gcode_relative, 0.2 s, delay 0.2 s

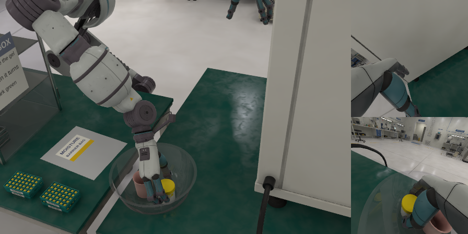R 669 -708 708, 33 8 -94, 21 -98 -1, 57, tips 22 19 153, 30 97 155, 6 96 155. L 737 -47 1013, 0 0 -100, -100 0 0, 119, tips 22 14 152, 30 -130 154, 6 -130 154. Camera 1087 -1463 1674, -34 71 -62, 92 40 -5

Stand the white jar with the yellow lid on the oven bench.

T1 G91 G1 X-0.1 Y-0.1 Z0.0 A0.0 B0.0 C0.0 S43.6
T1 M100 (thumb) 0.1 2.3 0.0
T1 M100 (index) 0.0 -3.0 0.0
T1 M100 (middle) 0.0 -2.8 0.1
T2 G91 G1 X0.0 Y-0.1 Z0.0
